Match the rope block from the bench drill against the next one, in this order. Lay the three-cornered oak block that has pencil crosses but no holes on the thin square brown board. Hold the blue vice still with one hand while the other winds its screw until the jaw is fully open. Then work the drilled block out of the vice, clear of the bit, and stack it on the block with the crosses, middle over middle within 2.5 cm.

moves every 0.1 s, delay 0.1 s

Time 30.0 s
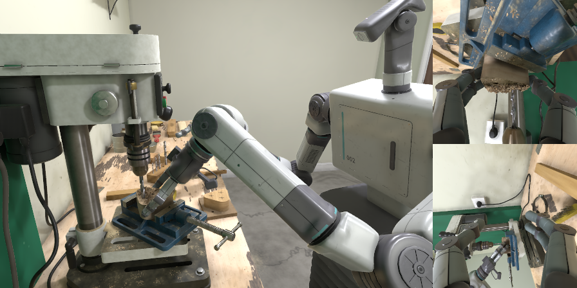C519 R470579472417510445509599506069t500456646i512543646m488543647e591630524 L464581387435575506490500400070t500547645i512460646m488460647e570582336

hold
hold
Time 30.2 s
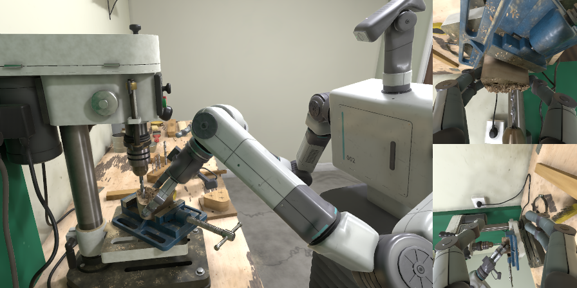C519 R470579472417510445509599506069t500456646i512543646m488543647e591630524 L464581387435575506490500400070t500547645i512460646m488460647e570582336

hold
hold
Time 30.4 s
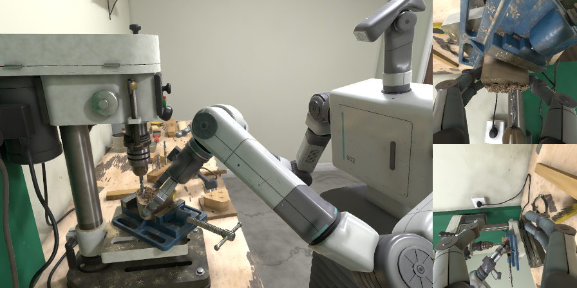C519 R470579472417510445509599506069t500456646i512543646m488543647e591630524 L464581387435575506490500400070t500547645i512460646m488460647e570582336

L506498505
L510498510
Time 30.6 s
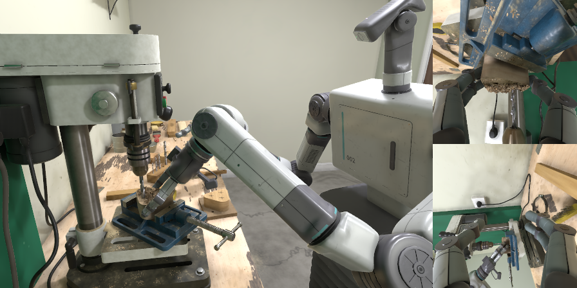C519 R470579472417510445509599506069t500456646i512543646m488543647e591630524 L464581388435575506491500400070t500547645i512460646m488460647e570582336

L512498514
L513498515
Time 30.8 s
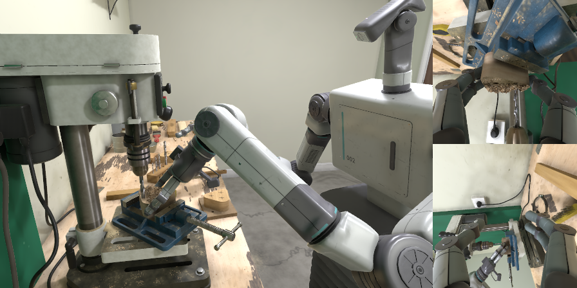C519 R470579472417510445509599506069t500456646i512543646m488543647e591630524 L466581389435575506491500400070t500547645i512460646m488460647e570583336

L514498516
L515496516
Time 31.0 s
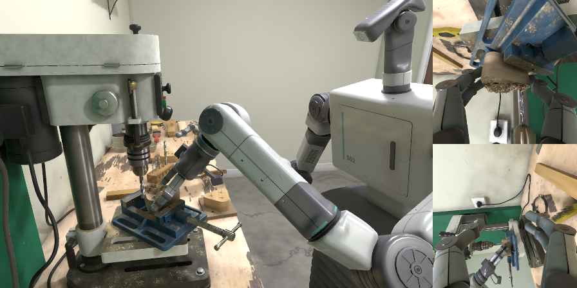C519 R470579472417510445509599506069t500456646i512543646m488543647e591630524 L469581393435575506491500400070t500547645i512460646m488460647e570583337

L517490519
L520484523e494490504
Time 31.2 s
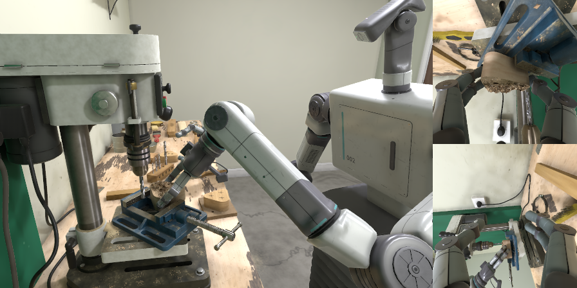C519 R470579472417510445509599506069t500456646i512543646m488543647e591630524 L472580397435575506491500400070t500547645i512460646m488460647e569584338

L525485531e493486503
L529491538500501500500e492485503
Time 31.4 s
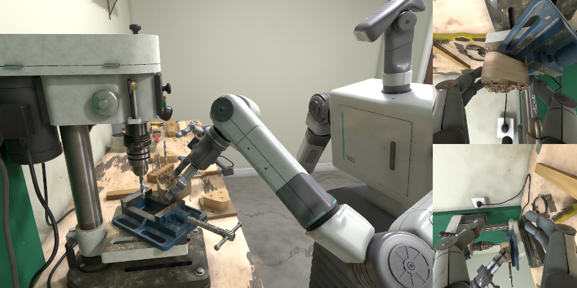C519 R470579472417510445509599506069t500456646i512543646m488543647e591630524 L475578401434575506491500400070t500547645i512460646m488460647e568582338

L530503542500502500500e493490506
L528512544500503500500e494499511
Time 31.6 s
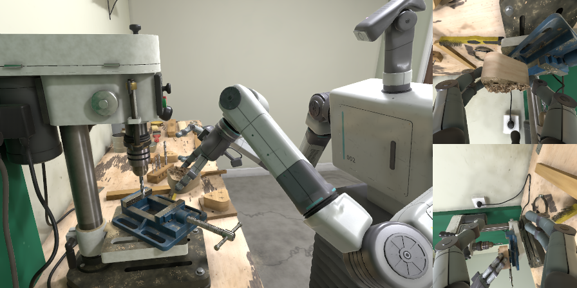C519 R470579472417510445509599506069t500456646i512543646m488543647e591630524 L482576411434575506490500401070t500547645i512460646m488460647e566578340

L527518544501504499500
L526520543501505499500
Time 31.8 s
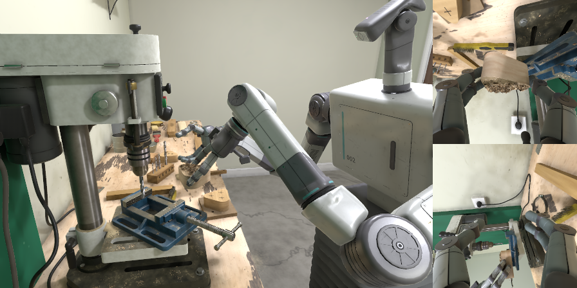C519 R470579472417510445509599506069t500456646i512543646m488543647e591630524 L488580421435575508487500401070t500547645i512460646m488460647e565579343

L525520542500505500500e495500512
L523522539500504500500e495498511
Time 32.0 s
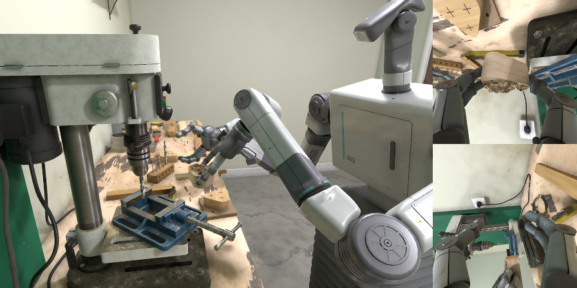C519 R470579472417510445509599506069t500456646i512543646m488543647e591630524 L493584430435576511484500401070t500547645i512460646m488460647e564580346

L520526533500503500500e499506512
L518532527500503500500
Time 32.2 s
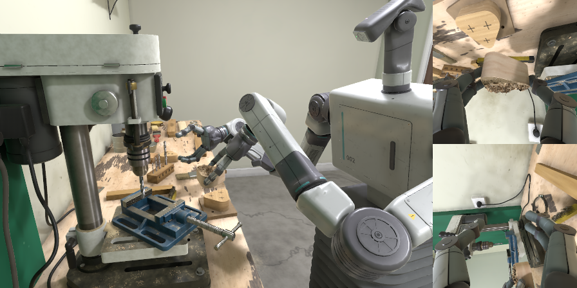C519 R470579472417510445508599506069t500456646i512543646m488543647e591630524 L498589438435575512481500402070t500547645i512460646m488460647e564581349

L513529518
L508522509
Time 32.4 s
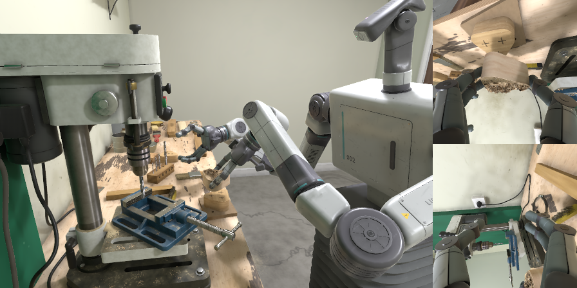C519 R470579472417510445508599506069t500456646i512543646m488543647e591630524 L501597443436575513480500402070t500547645i512460646m488460647e565584351

L504511503501500500500
hold
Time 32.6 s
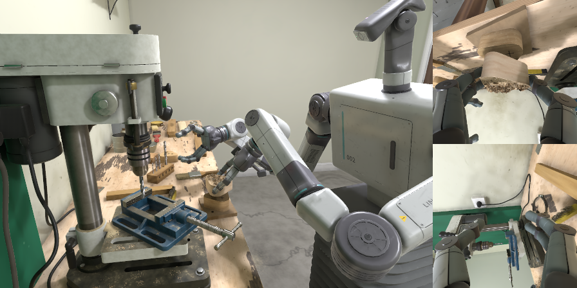C519 R470579472417510445509599506069t500456646i512543646m488543647e591630524 L502600444436575513480500402070t500547645i512460646m488460647e565585351

hold
hold
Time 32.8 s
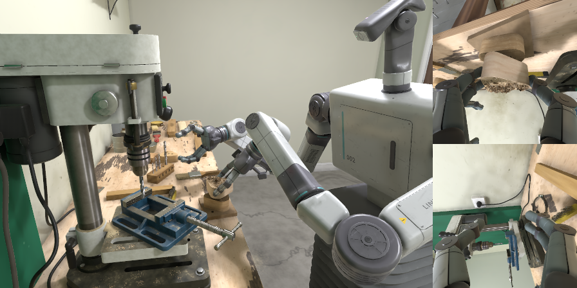C519 R470579472417510445509599506069t500456646i512543646m488543647e591630524 L502601445436575514480500402070t500547645i512460646m488460647e566586351

L501501499
L501503499
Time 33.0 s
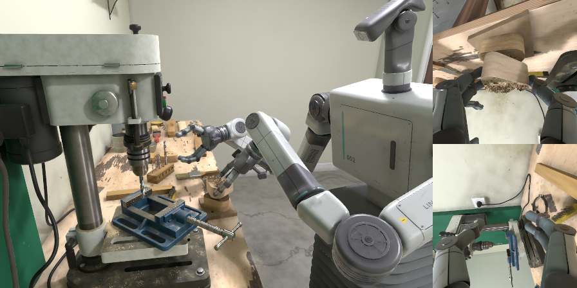C519 R470579472417510445509599506069t500456646i512543646m488543647e591630524 L502601445436575514479500402070t500547645i512460646m488460647e566586351

L501505499
L501504499
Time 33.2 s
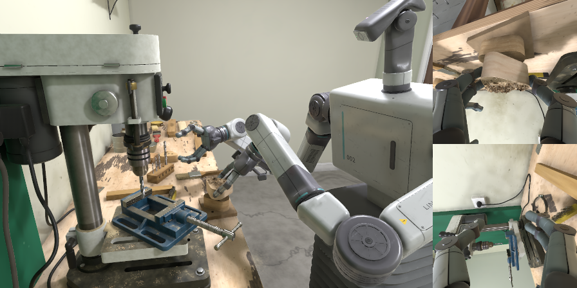C519 R470579472417510445509599506069t500456646i512543646m488543647e591630524 L502603445436575514479500402070t500547645i512460646m488460647e566586351

L501504500
L501504500
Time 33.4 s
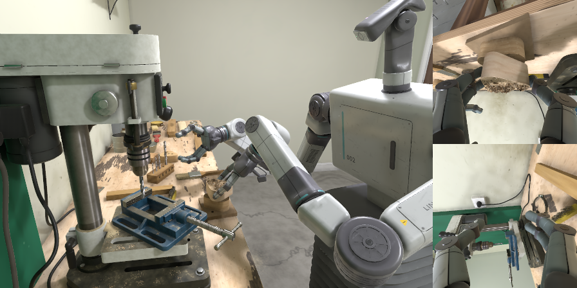C519 R470579472417510445509599506069t500456646i512543646m488543647e591630524 L502604445436575514480500402070t500547645i512460646m488460647e566587350

hold
L502501499
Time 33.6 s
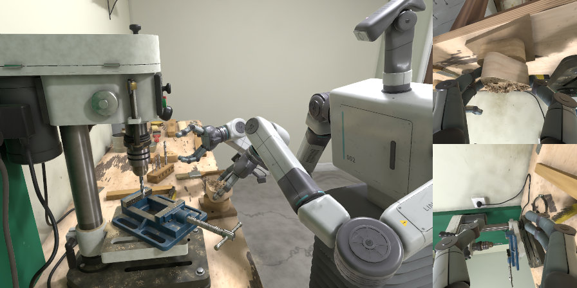C519 R470579472417510445509599506069t500456646i512543646m488543647e591630524 L502605445436575514480500402070t500547645i512460646m488460647e566587351

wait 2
L501500499t500491500i500507500m500507500
L502499499t500499500i500500501m500500501
Lt500501500i500499500m500499500
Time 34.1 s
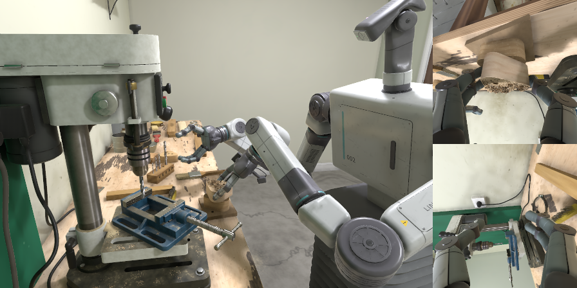C519 R470579472417510445509599506069t500456646i512543646m488543647e591630524 L502605445436575514479500402071t500548645i512460647m488460647e566587350

L501497499t500502500i500499500m500499500
L502490499t500502500i500498499m500498499
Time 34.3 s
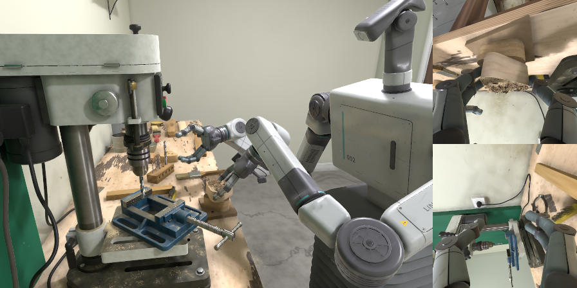C519 R470579472417510445509599506069t500456646i512543646m488543647e591630524 L502605445436575514480500402073t500549645i512458647m488458647e566587350

L503481500t500503500i500498500m500498500
L504469500t500508500i500489500m500489500
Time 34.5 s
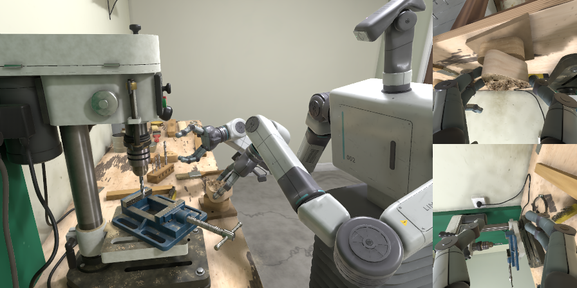C519 R470579472417510445509599506069t500456646i512543646m488543647e591630524 L502601445436575514480500402076t500550645i512457647m488457647e566586351

L504459499t500513500i500484500m500484500
L505455498t500513501i500481500m500481500
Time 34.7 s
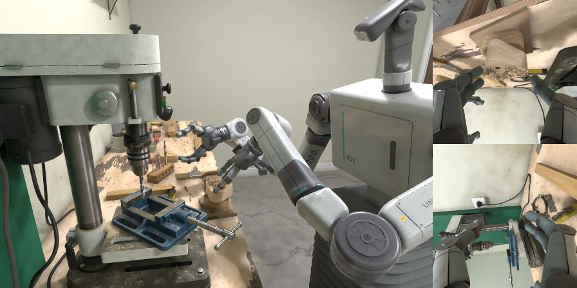C519 R470579472417510445508599506069t500456646i512543646m488543647e591630524 L503596445436575514480500402084t500554645i512453647m488453647e565585351

L505457498t500510500e488472502
L505464499e489467498
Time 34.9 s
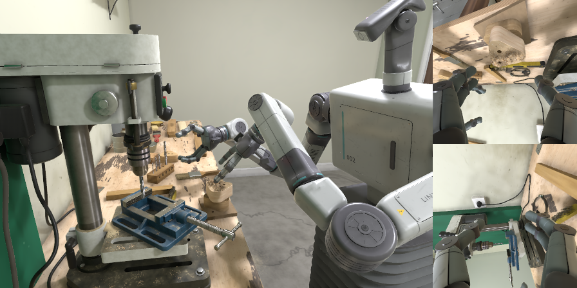C519 R470579472417510445508599506069t500456646i512543646m488543647e591630524 L504586444436575514479501402105t500563646i512441647m488441647e563581352

L503473499e493475499
L502485499t500500499
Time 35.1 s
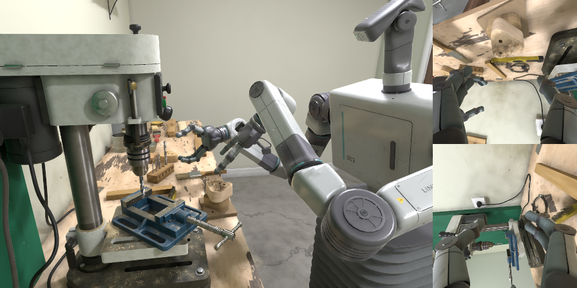C519 R470579472417510445508599506069t500456646i512543646m488543647e591630524 L504579444436575514480500402112t500566646i512437647m488437647e560571352

L502494499t500499500
hold
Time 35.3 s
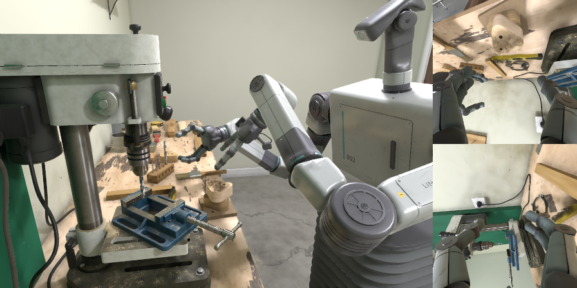C519 R470579472417510445508599506069t500456646i512543646m488543647e591629524 L504578444436575514480500402112t500566645i512437647m488437647e560571352

hold
hold
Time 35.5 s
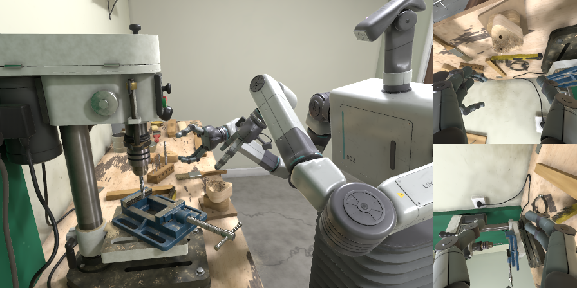C519 R470579472417510445509599506069t500456646i512543646m488543647e591630524 L504577444436575514480500402111t500565645i512437647m488437647e560571352

hold
hold
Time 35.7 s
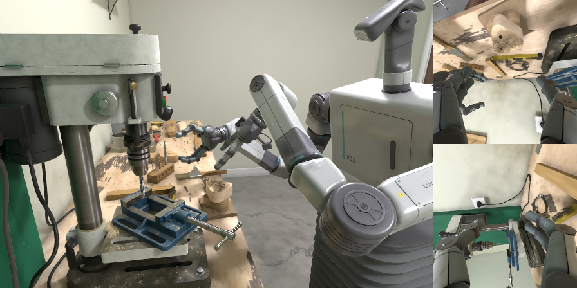C519 R470579472417510445509599506069t500456646i512543646m488543647e591630524 L504577444436575514480500402111t500565646i512437647m488437647e560571352

hold
hold
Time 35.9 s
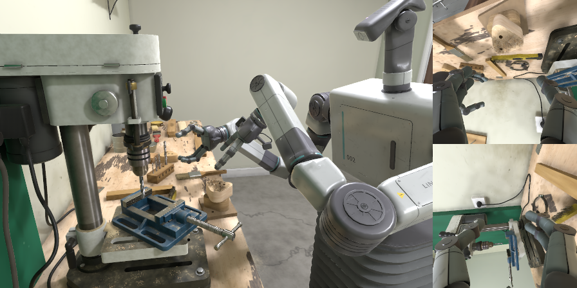C519 R470579472417510445509599506069t500456646i512543646m488543647e591630524 L504577444436575514479500402111t500565646i512437647m488437647e560571352

hold
hold
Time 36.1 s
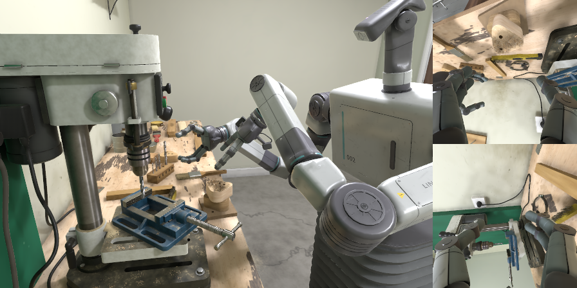C519 R470579472417510445509599506069t500456646i512543646m488543647e591630524 L504577444436575514479500402111t500565646i512437647m488437647e560571352

done
